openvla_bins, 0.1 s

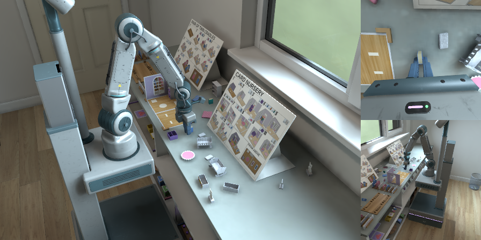R 34 52 1634, 11 80 60, 48 48 -73, 9. Base. Camera 1710, -5 -82 -57

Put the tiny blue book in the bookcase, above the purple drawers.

127 120 125 128 128 128 17 128 128 128
